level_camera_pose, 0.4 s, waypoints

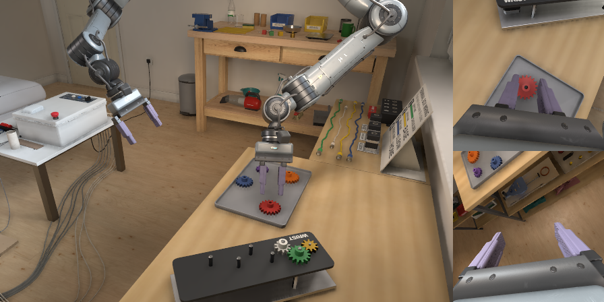R -243 446 952, 52 84 -16, -62 24 -75, 94. L 126 505 733, -4 85 -52, -100 0 8, 36. Base. Camera 573, 1 47 88, 100 -2 0
R439612488552584484438524425094 L531626433496585448400500508036 B500500500

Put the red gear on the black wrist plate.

L532635433496585448400500508036
